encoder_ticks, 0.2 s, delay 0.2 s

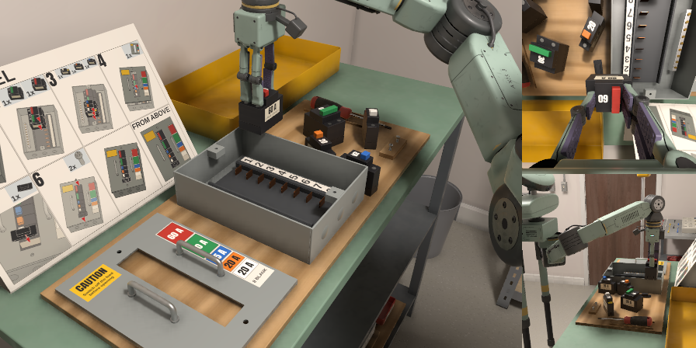R joints 60 113 -72 85 -68 109 -144, 723 -114 170, 0 -1 -100, 7 100 -1, 41. Torso joints 581. Base. Camera 300 608 548, 42 -71 -56, -86 -50 0
2727,3329,1230,3014,1271,3284,412,41,581,0,0,2048

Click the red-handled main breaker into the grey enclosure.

2649,3355,1224,3061,1313,3256,541,32,582,0,0,2048
